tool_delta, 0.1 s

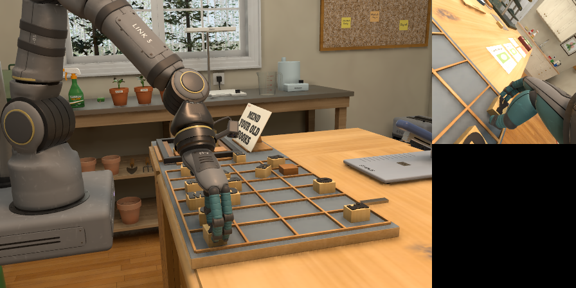R -10 256 545, 0 100 0, 28 0 -96, 41, tips 12 13 104, 18 66 105, 4 66 105. Base. Camera 297, -1 23 97, 100 4 0

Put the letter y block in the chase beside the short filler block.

R500500501500500500501t500500500i500500500m500500500
